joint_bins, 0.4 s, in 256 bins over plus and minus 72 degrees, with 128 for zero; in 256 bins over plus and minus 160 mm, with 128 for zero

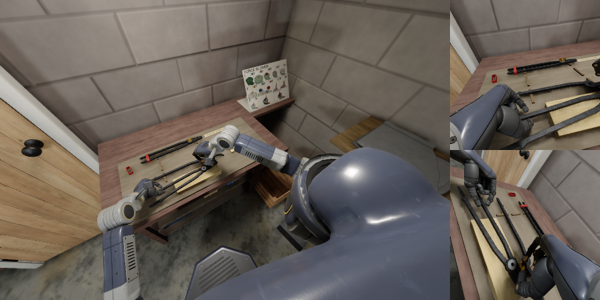R joints 60 48 -86 99 48 -61 1, 500 -163 82, 0 0 -100, 84 54 0, 18, tips 17 24 107, 17 68 108, 6 45 63, -10 43 56, -22 42 51. L joints -31 3 22 101 12 -60 25, 488 58 52, 7 -49 -87, -99 -14 0, 6, tips 15 -32 125, 16 -61 125, 6 -43 75, -10 -40 66, -22 -40 60. Torso joints 652. Base. Camera 99 -40 668, 55 -32 -77, -51 -86 0

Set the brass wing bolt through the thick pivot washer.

129 126 126 128 126 129 128 7 128 128 128 128 128 128 128 128 128 128 128 128 128 128 128 128 128 128 128 128 128 128 16 128 128 128 128 128 128 128 128 128 128 128 128 128 128 128 128 128 128 128
